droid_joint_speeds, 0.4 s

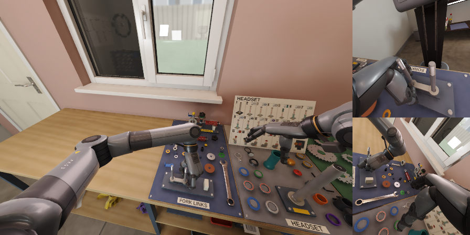R joints 1 85 16 134 97 -68 3, 466 -265 227, 0 1 -100, 75 66 1, 96, tips 17 -13 122, 29 106 123, 6 107 125, -18 107 121. L joints 62 34 -64 97 110 -94 -61, 405 12 37, -18 27 -95, 78 63 3, 17, tips 17 -23 108, 26 -69 110, 6 -44 66, -13 -42 59. Torso joints 602. Base. Camera 137 13 568, 81 12 -58, 15 -99 0

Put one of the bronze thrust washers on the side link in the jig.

[0.00, 0.00, 0.00, 0.00, 0.00, 0.00, 0.00, 0.00, 0.000, 0.000, 0.000, 0.000, 0.000, 0.000, 0.000, 0.000, 0.000, 0.000, 0.000, 0.000, 0.13, 0.10, 0.22, 0.12, 0.23, -0.13, 0.23, 0.84, 0.000, 0.000, 0.000, 0.001, 0.001, -0.003, 0.000, 0.000, 0.014, 0.001, 0.002, 0.012, 0.000, 0.000, 0.000, 0.000]
